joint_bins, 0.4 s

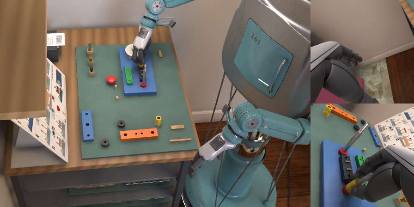R joints -32 37 24 102 76 -51 -51, 277 -436 860, 3 4 -100, 90 44 5, 12, tips 14 32 125, 25 59 126, 6 60 125. L joints 0 6 -25 120 -12 -81 25, 390 124 921, 0 0 -100, -100 0 0, 96, tips 15 12 123, 21 -106 124, 4 -106 125. Torso joints 428. Base. Camera 1028 626 2105, -41 -51 -76, -83 55 8

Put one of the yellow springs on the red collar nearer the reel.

128 128 128 128 128 128 128 34 127 119 130 129 135 130 128 131 129 128 128 128 128 128 128 128 255 128 128 128 128 128 128 128 128 128 128 128 128 128
